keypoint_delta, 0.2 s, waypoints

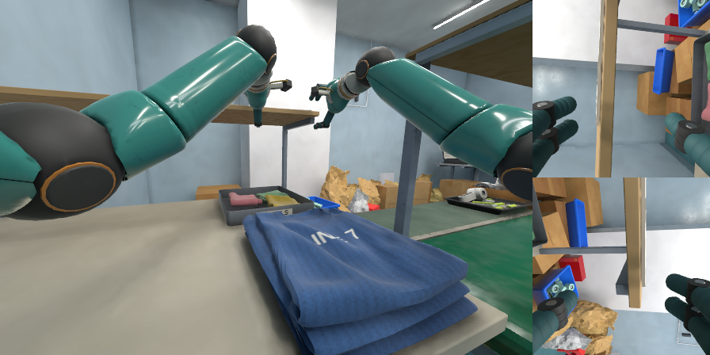R 169 -130 624, -24 17 95, -5 -98 17, 80, tips 0 -49 146, 12 48 147, -12 48 147. L -27 -129 562, -4 16 99, 4 99 -16, 79, tips 0 49 145, 12 -48 146, -12 -47 146. Base. Head -6 9. Camera 235, 0 15 99, 100 0 0

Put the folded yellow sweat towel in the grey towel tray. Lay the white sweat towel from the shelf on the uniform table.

R498500506501505498500496500t500500500i500500500m500500500 L499500506500500500500500500t500500500i500500500m500500500 B500500500
